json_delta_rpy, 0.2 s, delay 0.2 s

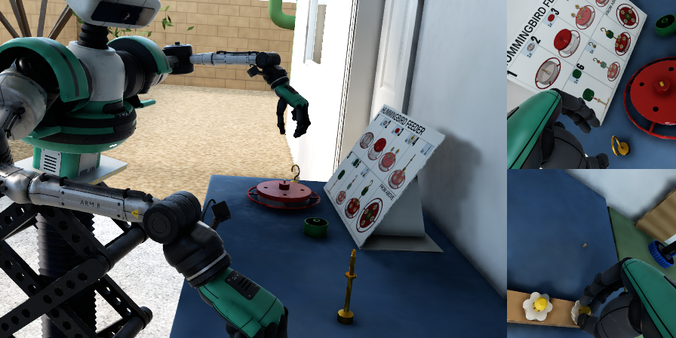R 612 -520 42, 7 1 -100, 99 -10 7, 7, tips 16 34 125, 24 56 125, 6 55 126, -10 40 63, -21 39 57. L 464 384 165, 1 0 -100, -94 35 -1, 34, tips 15 -22 125, 23 -71 126, 6 -72 126, -10 -40 66, -21 -39 60. Base. Camera 729 -1071 463, -24 93 -27, 96 26 7

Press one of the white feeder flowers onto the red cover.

{"right": {"position": {"x": -4.4, "y": 25.7, "z": 21.4}, "rotation": {"roll": 0.0, "pitch": 0.0, "yaw": 0.6}, "grip": 0.00, "thumb": {"thumb_x": -0.1, "thumb_y": 1.3, "thumb_z": -0.5}, "middle": {"middle_x": -0.1, "middle_y": -1.2, "middle_z": -0.8}, "ring": {"ring_x": 0.1, "ring_y": -0.1, "ring_z": -1.4}, "little": {"little_x": -0.3, "little_y": 0.1, "little_z": -1.1}}}
